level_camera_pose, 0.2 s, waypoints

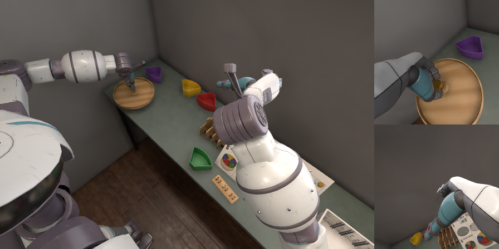R 164 437 463, -21 54 82, 97 -1 25, 119, tips 21 -14 152, 30 130 154, 6 130 154. L -342 903 917, 8 99 -10, 51 -13 -85, 36, tips 21 -30 153, 33 -85 155, 9 -86 155. Base. Camera 1024, -1 82 57, 100 1 0
R541609366479554582597499525119t500500500i500500500m500500500 L414726479508599490551487415036t500500500i500500500m500500500 B500500500

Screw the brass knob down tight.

R541610366479554582597499525119 L415726479510599492578487439026t500496500i500506500m500504500
